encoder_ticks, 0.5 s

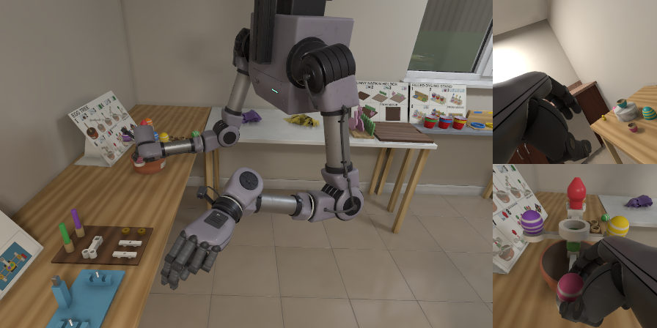R joints 11 1 79 -46 -92 138, 468 -429 125, 41 -32 -85, -62 -79 0, 37, tips 15 22 124, 23 74 125, 5 74 125, -12 41 57, -27 39 53. L joints -14 14 120 -46 -55 68, 452 422 295, 55 33 -77, -52 -59 -62, 41, tips 15 -19 124, 23 -75 126, 5 -74 125, -11 -40 66, -27 -38 59. Torso joints 622. Base. Camera 494 799 733, -36 -80 -48, -92 39 4
2169,2063,2943,1527,1006,3620,37,15,22,124,23,74,125,5,74,125,-12,41,57,-27,39,53,1886,2208,3418,1528,1427,2826,41,15,-19,124,23,-75,126,5,-74,125,-11,-40,66,-27,-38,59,622,0,0,2048

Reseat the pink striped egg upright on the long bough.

2164,2032,3029,1476,915,3587,22,16,37,121,22,66,124,5,68,124,-12,42,56,-27,40,51,1887,2208,3418,1528,1427,2825,41,15,-19,124,23,-76,126,5,-75,125,-12,-40,66,-27,-38,59,622,0,0,2048
